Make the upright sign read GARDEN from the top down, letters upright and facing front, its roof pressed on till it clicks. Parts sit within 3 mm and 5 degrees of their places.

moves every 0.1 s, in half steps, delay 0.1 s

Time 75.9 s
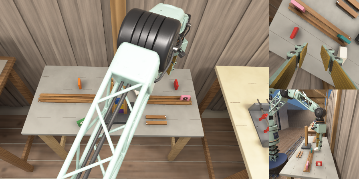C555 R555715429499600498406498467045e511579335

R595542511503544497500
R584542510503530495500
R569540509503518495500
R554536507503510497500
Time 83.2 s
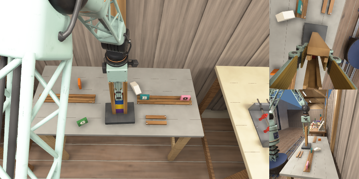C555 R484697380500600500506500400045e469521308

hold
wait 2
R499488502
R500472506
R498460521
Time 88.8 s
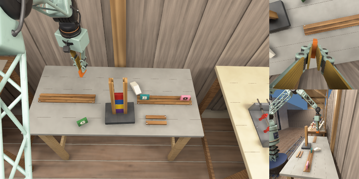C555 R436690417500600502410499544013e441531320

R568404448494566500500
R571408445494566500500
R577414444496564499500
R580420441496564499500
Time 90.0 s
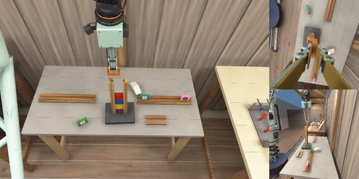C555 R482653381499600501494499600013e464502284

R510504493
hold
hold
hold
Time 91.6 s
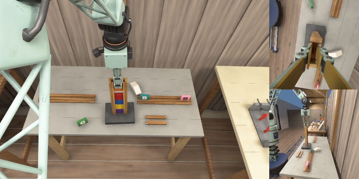C555 R484680380500600499495501600013e467513299

R500524500
R500514500500500500532
R500506500
R500504500
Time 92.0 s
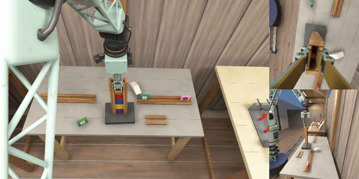C555 R484685380500600499495501600019e467514301

hold
R500500500
hold
hold
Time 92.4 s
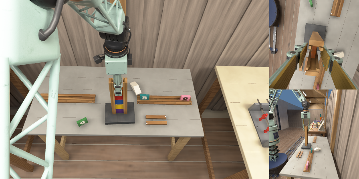C555 R484685380500600500495500600045e467515301

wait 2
R499488498
R501474496
R501462481
R502460464
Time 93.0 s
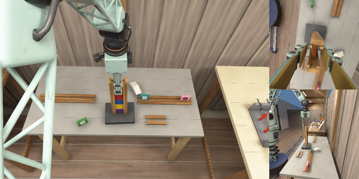C555 R484680378500600500495500600045e467511297

R504468436
R504480415
R505490413
R502496422
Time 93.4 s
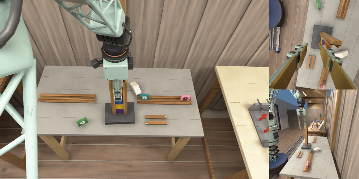C555 R485675362500600501495499600045e467502284

R491504440496498501500
R472510460496496501500
R448524478496492499500
R427538493498488499500
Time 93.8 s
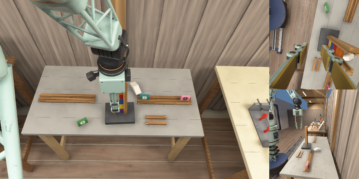C555 R479678352500600501491499600045e464500281

R418552506498484501500
R418560512498478501500
R420566520499476502500
R423570521501478502500
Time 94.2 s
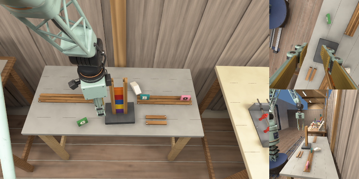C555 R461690354501600499476501597045e454506292

R428572524501478504500
R430572523501478504500
R433576522503478503500
R435580521503478503500
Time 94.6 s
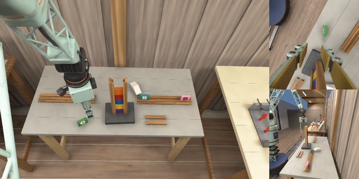C555 R446707359501600499460502592045e445517306

R441580520503480503500
R449578519503484503500
R461568516503490503500
R472556512503494503500
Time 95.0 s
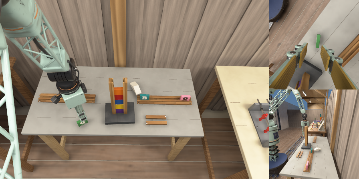C555 R434723363501600499449501586045e437530318

R485540506
R495524504
R498510501
R500504500
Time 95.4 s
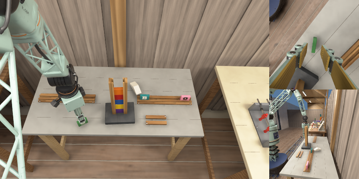C555 R432729364500600500448500586045e436534322

hold
R500500500500500500500
hold
hold
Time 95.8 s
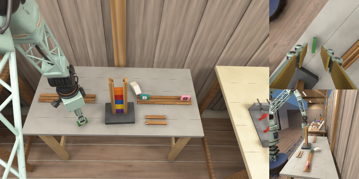C555 R432729364500600500448500586045e436534322

R500510500
R500520500
R501532502
R501538502
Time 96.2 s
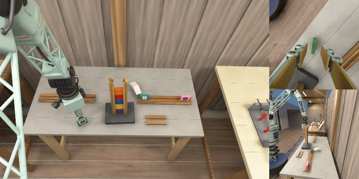C555 R432733364500600500448500586045e435538325

R500536500
R500530500500502500460
R500518500502502499460
R500512500502500499460
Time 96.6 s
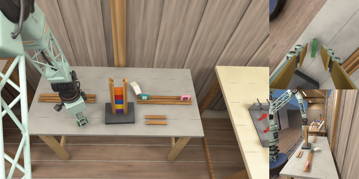C555 R432740364500600500449500586039e435543329

R499504498500498500461
hold
hold
hold
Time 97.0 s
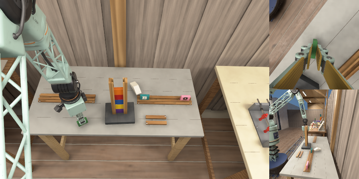C555 R432741364500600500449500586013e435543329

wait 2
R500488500
R501472502
R502444499
R502422499
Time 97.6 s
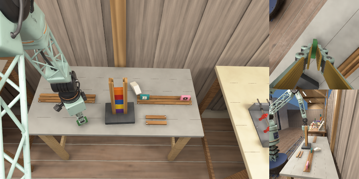C555 R432736364500600500448500586013e435538325

R504398501
R509384503
R516378504
R518378505
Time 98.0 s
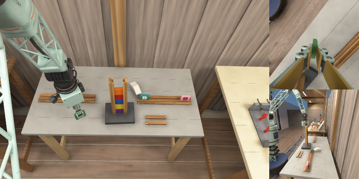C555 R433717364500600501448499586013e437525314

R523382508498498501500
R526384509498492499500
R528402510498470499500
R526424509496448499500
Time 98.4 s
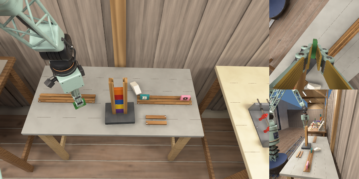C555 R439687366500600501444499583013e443507293

R524442510498436499500
R521452506498432499500
R521458508499430498500
R523460508500432500500
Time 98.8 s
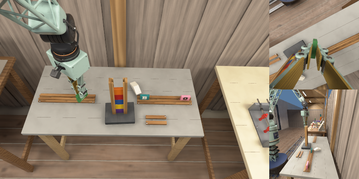C555 R444674368500600500411500546013e445503287

R523460508500432500500
R526460509500432500500
R528462509499432498500
R530466510499432498500
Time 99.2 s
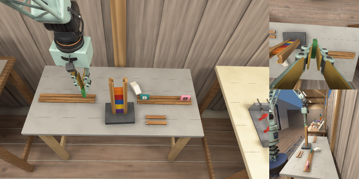C555 R449665369499600500400499495013e448500283

R532466509499432498500
R534468511499432498500
R537470512500432500500
R538474514500432500500
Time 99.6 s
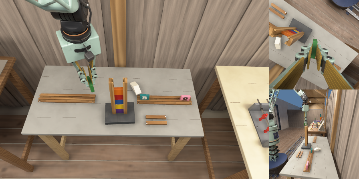C555 R456659371500600500413500450013e451499281

R541478513499432498500
R541482513499432498500
R543486512499432498500
R546490514501432498500
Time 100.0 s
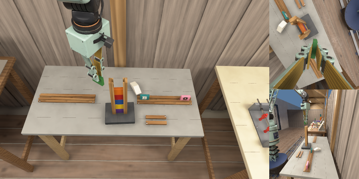C555 R466653374499600500456499410013e456499280

R548492515502438499500
R551496516502448499500
R553502518499462498500
R550506514499478498500
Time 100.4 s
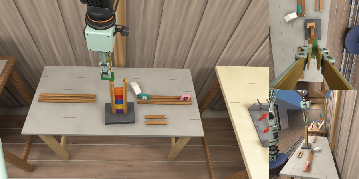C555 R477652378499600500499500400013e462501283

R537508512
R523506508501498498500
R511502503
hold
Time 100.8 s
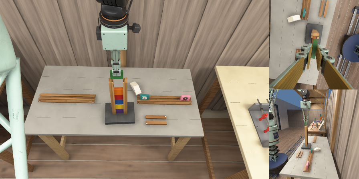C555 R484653380499600499506499400013e464502285

hold
R498500501
hold
R500508500
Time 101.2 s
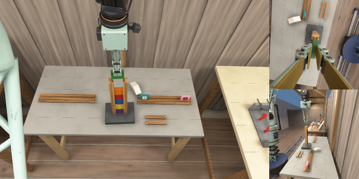C555 R484653380500600500506500400013e464502285

R500516500
R500524500
R500526500
R500532500
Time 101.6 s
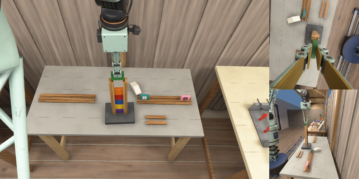C555 R484657380500600499506499400013e465504287

R500536500
R500542500
R500544500502500499500
R500544500
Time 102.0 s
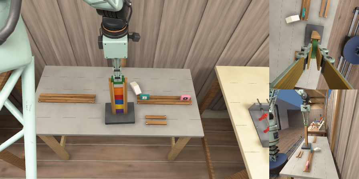C555 R484666380500600499506499400013e466507291

R500534500
R500522500
R500512500500500500532
R500508500
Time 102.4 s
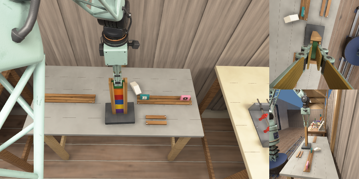C555 R484672380500600500506500400013e466509294

hold
hold
hold
hold
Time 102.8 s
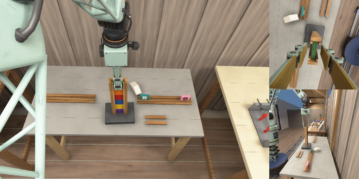C555 R484673380500600500506500400045e466509295

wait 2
R500488500500500500521
R499474504
R499462519
R498462542
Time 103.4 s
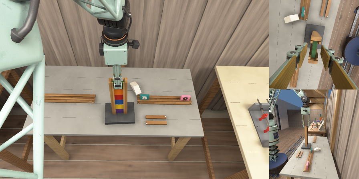C555 R484669381500600500506500400049e466508293

R496470572
R495482595
R494494600
R498500592
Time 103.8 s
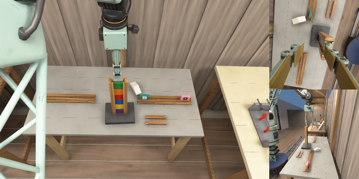C555 R483663397500600499506499400066e465516303

R508512577504506499500
R521528565504514501500
R536550550504528501500
R545572541504542499500
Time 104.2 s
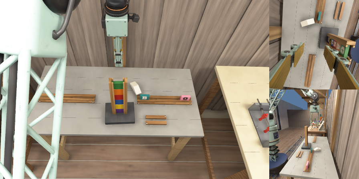C555 R486667413500600498498498400066e468527314

R548596534504556499500
R548608529504566499500
R547614524506570498500
R544616520506570498500
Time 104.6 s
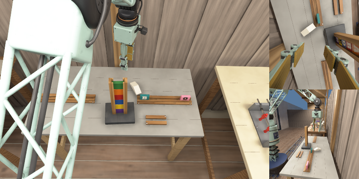C555 R496688420499600498455498411066e476542325

R540612515503566497500
R535610513503562497500
R526598509503552497500
R521586506506540498500
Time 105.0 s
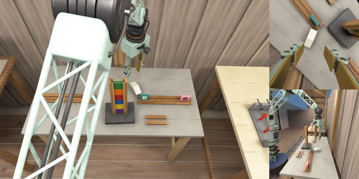C555 R504711423499600498418498442066e482557334

R516574506504528499500
R513562502503516497500
R509544502
R504528499
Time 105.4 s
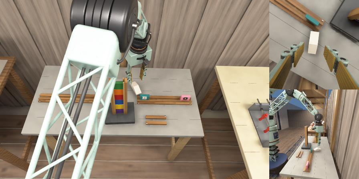C555 R507727424500600499409499458066e484566339

R500512500502500499500
hold
R500500500
hold
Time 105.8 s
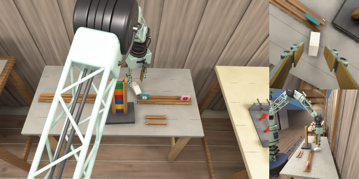C555 R507729424500600500409500458066e484566339

R500502500
R500512500
R500526500
R500542500
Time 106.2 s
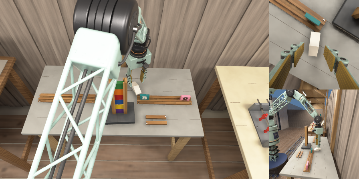C555 R507732424500600500409500458066e484568340

R500552500
R500550500
R500538500502500499460
R500524500502500499460
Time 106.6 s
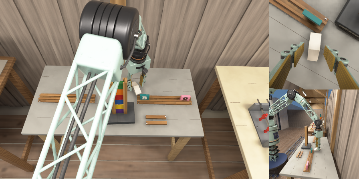C555 R507742424500600499409500458066e485575343

R500514500502500499460
R500506500
R500502500500500500468
hold
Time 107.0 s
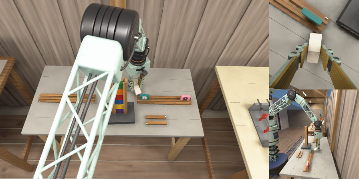C555 R507744424500600500409500458035e485576343

hold
hold
hold
R500488500
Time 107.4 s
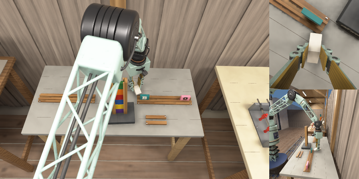C555 R507744424500600500409500458035e485576343

R500472500
R499446498500498500500
R499422496500496500500
R495400491498486501500
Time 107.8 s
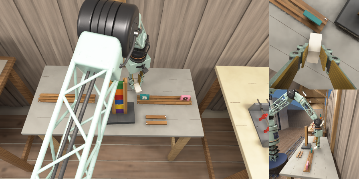C555 R507733424501600501410501457035e484568339

R494386487496476501500
R490380482496464501500
R487380477496454501500
R483382472496448501500
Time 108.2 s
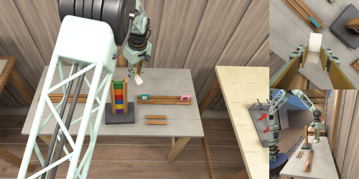C555 R505707420501600502424502435035e481549329

R481382464496448501500
R479384458496448501500
R475388451496448501500
R471392446494448502500
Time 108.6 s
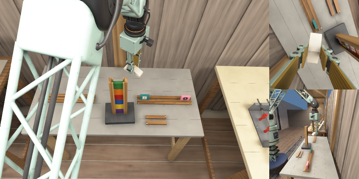C555 R501682411500600502456502410035e476530315

R468396441494448500500
R464404436494450500500
R462418428494454502500
R461436424494464502500
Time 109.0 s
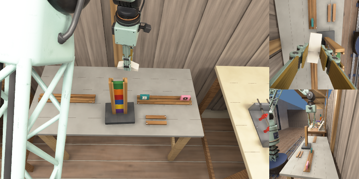C555 R493661397501600502492502400035e470513299

R461456426494474502500
R464478436494484502500
R471496446
R480506462
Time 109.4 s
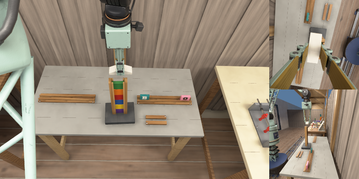C555 R486655383501600501505501400035e465504287

R487506479496498501500
R495504489
hold
hold
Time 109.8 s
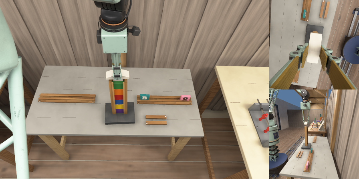C555 R484656380500600500506500400035e464503286

hold
R498506501
R498512501
R501518502
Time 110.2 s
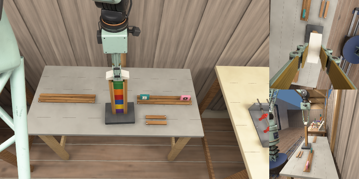C555 R484658380500600500506500400035e464504287

R500520500
R500522500
R500520500
R500516500
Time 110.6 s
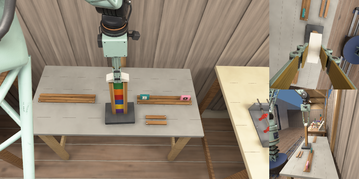C555 R484662380500600500506499400035e465505289

R500514500
R500514500
R500516500
R500520500500502500500
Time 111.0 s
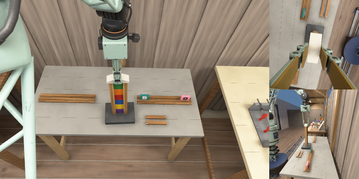C555 R484664380500600500506500400035e465506290

R500520500
R500522500
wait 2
R498514501
R500506500
R500502500
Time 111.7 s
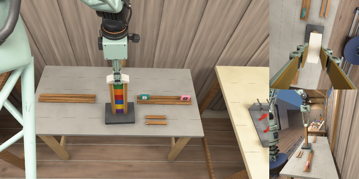C555 R484664380500600500506500400035e465506289

R500498500
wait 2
R501498502500502500531
hold
R500488500
R499472498
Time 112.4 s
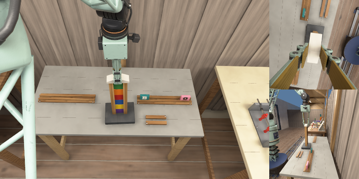C555 R484663380500600500505500400045e465505289

R499444498
R498422494
R495410483
R493412471
